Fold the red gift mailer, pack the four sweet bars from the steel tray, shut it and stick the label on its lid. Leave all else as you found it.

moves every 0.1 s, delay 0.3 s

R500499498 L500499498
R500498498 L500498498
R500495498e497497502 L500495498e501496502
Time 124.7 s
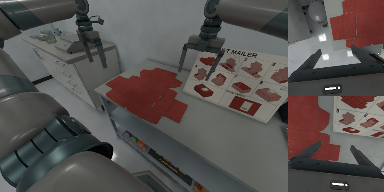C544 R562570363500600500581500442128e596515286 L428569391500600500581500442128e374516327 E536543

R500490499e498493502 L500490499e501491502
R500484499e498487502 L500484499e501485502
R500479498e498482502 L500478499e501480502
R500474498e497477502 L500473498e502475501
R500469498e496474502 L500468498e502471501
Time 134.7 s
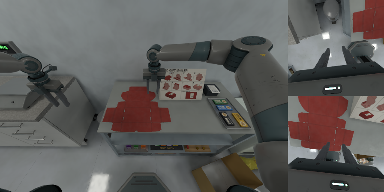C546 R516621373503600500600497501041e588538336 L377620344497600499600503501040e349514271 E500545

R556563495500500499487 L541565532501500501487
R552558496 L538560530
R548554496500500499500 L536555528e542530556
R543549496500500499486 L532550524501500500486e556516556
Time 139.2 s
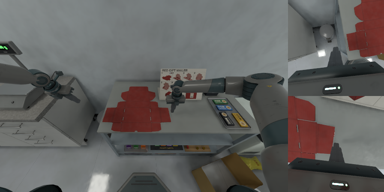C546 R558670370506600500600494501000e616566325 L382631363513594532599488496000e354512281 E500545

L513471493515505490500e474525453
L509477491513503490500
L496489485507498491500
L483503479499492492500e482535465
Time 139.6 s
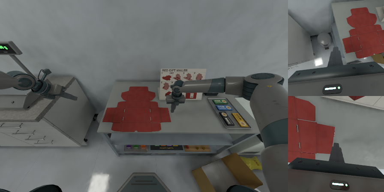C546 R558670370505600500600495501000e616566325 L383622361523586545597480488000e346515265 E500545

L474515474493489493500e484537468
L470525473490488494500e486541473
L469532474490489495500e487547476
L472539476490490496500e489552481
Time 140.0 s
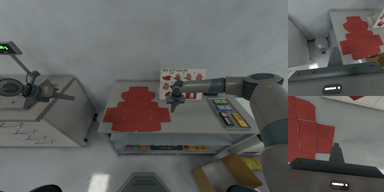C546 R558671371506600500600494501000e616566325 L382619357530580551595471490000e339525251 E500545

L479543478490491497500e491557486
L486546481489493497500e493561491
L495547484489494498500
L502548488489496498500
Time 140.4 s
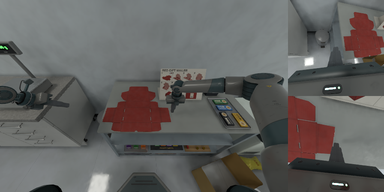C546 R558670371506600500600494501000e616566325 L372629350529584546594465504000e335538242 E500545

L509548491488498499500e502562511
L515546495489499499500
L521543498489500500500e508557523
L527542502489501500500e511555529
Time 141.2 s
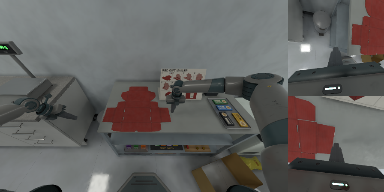C546 R558671371506600500600494501000e616566325 L376658345530591527592464519000e335572245 E500545

L532519514492505506500e520529544
R501500499 L531515516493506507500e521524545
L530511517494506507500e522519545
L528507517494506508500e523516545
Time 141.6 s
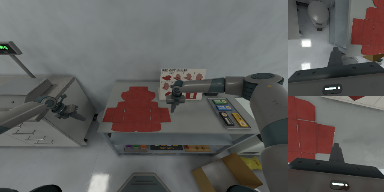C546 R558670370506600500600494501000e616566325 L385667348528595516594469517000e339585256 E500545

L526504518495506508500e523511544
L524501518496506509500e523507544
L522498518497505509500e522504541
L520495518497505510500e522502539
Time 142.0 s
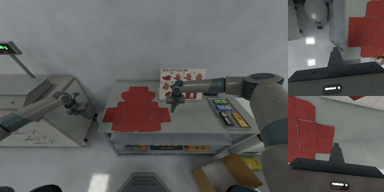C546 R558671370506600500600494501000e616566325 L394671353522597507596477513000e345591269 E500545

L517493517498505510500e522500537
L515492517498505509500e521498534
L513491516499504509500e519496531
L511491514499503508500e518496528
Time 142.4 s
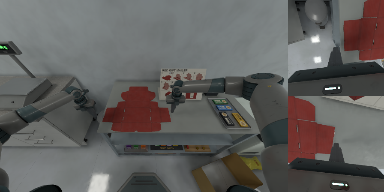C546 R558671370506600500600494501000e616566325 L401671359513599502599487508000e351592282 E500545

L509491513500503508500e516495525
L508491511500503507500
L507491510500502506500
L505492508500502505500
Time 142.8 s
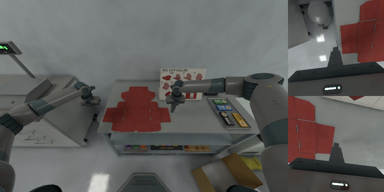C546 R558671370506600500600494501000e616566325 L404669364503600500600497504000e357591291 E500545

L504493506500501504500
L503495504500501503500
hold
hold
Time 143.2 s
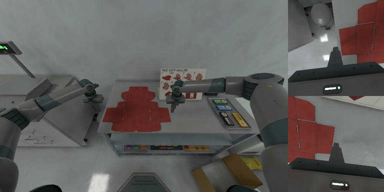C546 R558671370506600500600494501000e616566325 L406667368497600500600503502000e360590297 E500545

hold
hold
R504512499 L502517501e506505504
R506524499 L503534503501501500500
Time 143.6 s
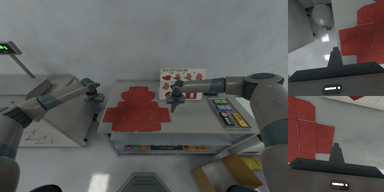C546 R558671370506600500600494501000e616566325 L407666369495600500600505501000e362590299 E500545

R506532498 L502544502
R504530499e494517501 L502541502
R502524499e493513502 L501532500
R501517499 L500523499
R501510499 L500513499
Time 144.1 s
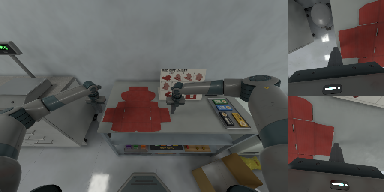C546 R559676370505600500600495501000e616569325 L407674370495600500600505501000e364593300 E500545

hold
L500505499
hold
hold
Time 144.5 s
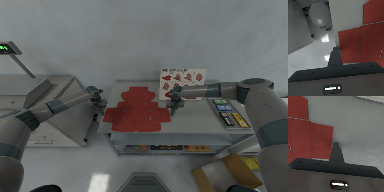C546 R559682370505600500600495501000e614572325 L407682370495600501600505500000e366596300 E500545

R498503499 L503503498
R496501499500500500500 L506501497
R493501499 L510501497
R490500499 L513500497
R489498499 L512497498
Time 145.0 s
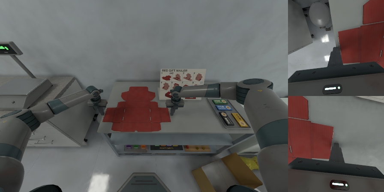C546 R559682371505600500600495501000e614573326 L407682371495600501600505500000e366597301 E500545

R491494499 L509494498
R494489499 L505489499
R496484499 L505484499
R494481499 L507481499
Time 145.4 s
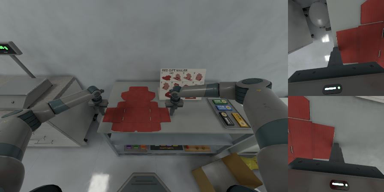C546 R558682371506600500600494501000e613572326 L410682370494600500600506500000e366597301 E500545

R493480499 L509480499
R490479499 L511479499500500499500
R487478499 L514478499
R484478499e494488505 L517477499
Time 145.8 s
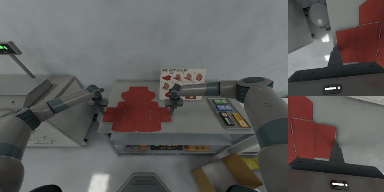C546 R557679370506600500600494501000e613571326 L410679369494600500600506500000e366596300 E500545

R481478499e492488506 L519478499
R479480499e488489508 L522480499
R478482499 L523483499
R482488499 L519488499
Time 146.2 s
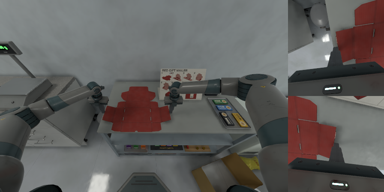C546 R555673370507600500600493501000e613567326 L413672370493600500600507501000e366593302 E500545

hold
hold
hold
hold
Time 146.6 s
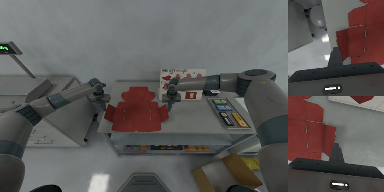C546 R549667371506600500600494501000e610564329 L418666370494600500600506501000e368592305 E500545

hold
hold
R502501499 L498502499
R508501499 L492502499
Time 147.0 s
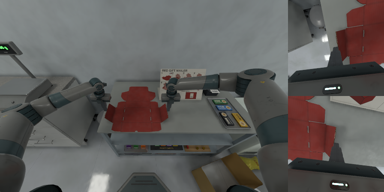C546 R548666371506600500600494501000e610563329 L419666370494600500600506501000e368592305 E500545

R517500499 L484500499
R521499502 L480498502
R508500517 L493499517
R489504534 L512504534
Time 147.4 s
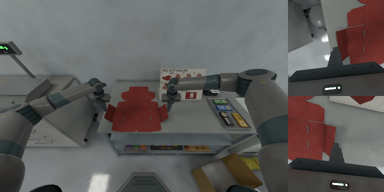C546 R550666370506600500600494501000e611563328 L418666370494600500600506501000e368592304 E500545

R473508549 L529508549e547505540
R465511557 L536511556e557504545
R463514557 L538513557
R464517553 L536516552
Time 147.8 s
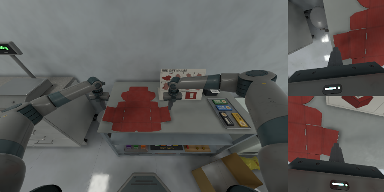C546 R551667377505600500600495501000e611564328 L416667376495600500600505500000e368592306 E500545

R473525537e442527514 L527524538
R484532523e455528508 L516531522
R493531510 L507531510
R498525503 L503524503
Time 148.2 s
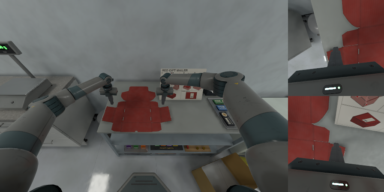C546 R540672393505600499600495501000e592570335 L427671393495600499600505500000e386593318 E500545

R499515500 L502514500
hold
L500502499
hold
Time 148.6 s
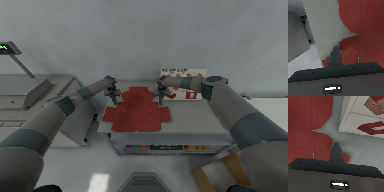C546 R537681398505600500600495501000e582577336 L430681397495600500600505500000e395597322 E500545

hold
hold
R498500500 L503499500
R495500500 L506499501
R492500500 L509499501
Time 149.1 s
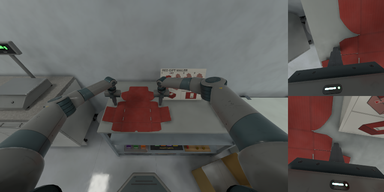C546 R537682398505600500600495501000e581579336 L430682397495600500600505500000e396598322 E500545

R491499500 L509498500
R491497499 L508496499
R493494499 L507493499
R492490499500500501500 L508490499500500499500
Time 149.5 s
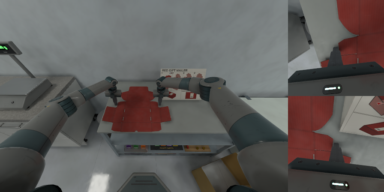C546 R535682398505600500600495501000e580579337 L432682398495600500600505500000e397598322 E500545

R491486499500500503500 L510486499500500497500
R488483498 L513483499
R484480498 L517480499
R480478498 L521478499
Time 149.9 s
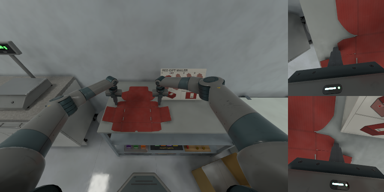C546 R534681398506600500600494501000e579578337 L432680397494600500600506501000e398597322 E500545

R476477498 L523479499
R470478498500499505500 L522485499
R466481498500499507500e490492503
R462486498500499509500
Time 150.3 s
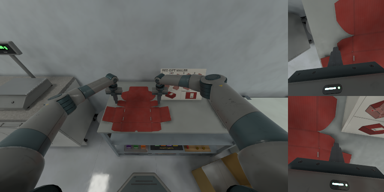C546 R532675399506600500600494500000e579576338 L434674398494600500600506501000e397595324 E500545

R459492498500499509500
R459499498500499510500
R465497500500500511500
R465501497501500511500
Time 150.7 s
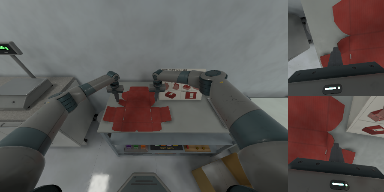C546 R523668399500600500600500501000e577571340 L439671399495600500600505501000e398593326 E500545

R467508497501500509500
R470516498501500506500
R473522499 L500499499
R478527500e470520498
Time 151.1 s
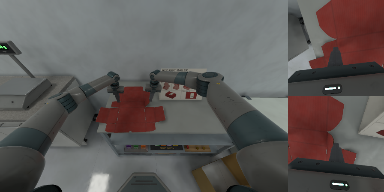C546 R512668398490599500599510501000e575573338 L439671397497600500600503501000e398594324 E500545

R484529499
R491526499
R495521498 L502498498
R499513499 L509493499500500498500
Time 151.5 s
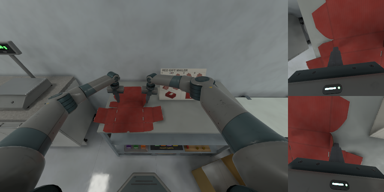C546 R504675398486599500599514501000e568579338 L439672397497600500600503501000e398594324 E500545

R500505499 L518487499500500496500
L526484499500500495500
L530486499500500494500e510495506
L533492499500500492500e511500505
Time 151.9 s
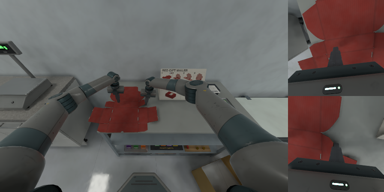C546 R502682398486599500599514501000e564584337 L440671397498600500600502501000e398594324 E500545

L535498499500500490500e511504503
L536505499500500490500
L535511499500500492500
L532517499
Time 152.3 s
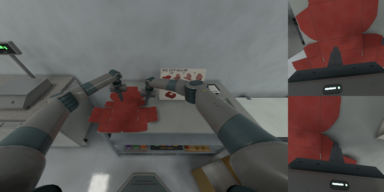C546 R502682398486599500599514501000e563584337 L449667398505600500600495501000e400593326 E500545

R501499498 L528521499501500497500
R501493498 L523528498
R501487498 L516531499
R501486499 L510524499
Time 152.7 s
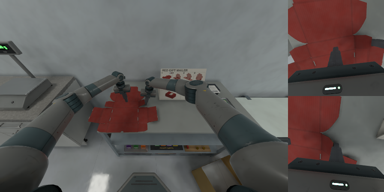C546 R502682398486599500599514501000e563584337 L460671398513599500599487501000e404596326 E500545

L505514499
hold
hold
hold
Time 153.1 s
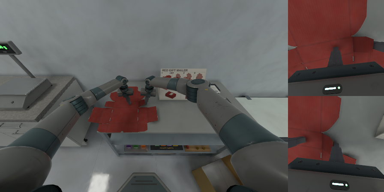C546 R502679398486599500599514501000e565582337 L465679398514599500599486501000e410601326 E500545

hold
L487492498
L473486497500499500500
L455486497
L443491496
